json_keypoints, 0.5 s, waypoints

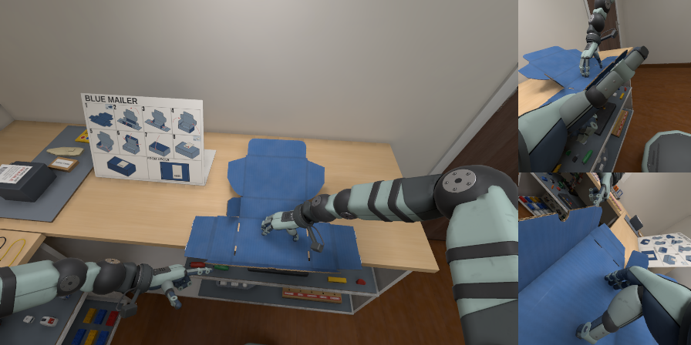R 475 -19 833, 1 2 -100, 13 99 2, 81, tips 13 -7 103, 18 89 104, 3 90 105, -11 90 102. L 278 205 843, -34 -46 -82, -79 61 -2, 48, tips 103 -16 35, 20 -118 85, 5 -34 54, -8 -32 50. Base. Head 6 49. Camera 131 10 1511, 66 7 -75, 11 -99 0
{"right": {"points": [473.9, -21.2, 953.1, 468.1, -68.6, 832.1, 481.7, 31.1, 834.3], "thumb": [13.2, -6.8, 102.5], "index": [17.7, 89.4, 104.1], "middle": [3.4, 89.9, 105.0], "ring": [-10.5, 89.9, 102.2]}, "left": {"points": [318.1, 260.2, 942.0, 251.1, 225.9, 842.6, 304.5, 184.5, 843.9], "thumb": [103.4, -15.5, 34.6], "index": [20.0, -117.7, 85.0], "middle": [4.6, -33.8, 53.5], "ring": [-7.9, -31.7, 49.6]}, "base": [0.0, 0.0, 0.000], "head": [0.105, 0.847]}

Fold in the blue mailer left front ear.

{"right": {"points": [471.6, -20.9, 946.6, 464.6, -70.0, 826.5, 477.5, 28.9, 826.7], "thumb": [12.5, -6.2, 102.7], "index": [17.8, 89.0, 104.3], "middle": [6.3, 84.0, 106.3]}, "left": {"points": [349.1, 257.6, 954.9, 279.4, 230.0, 855.2, 331.6, 186.5, 854.0], "thumb": [103.9, -15.2, 34.7], "index": [20.0, -118.0, 85.3], "middle": [4.7, -33.6, 54.0], "ring": [-7.9, -31.6, 49.7]}, "base": [0.0, 0.2, 0.000]}
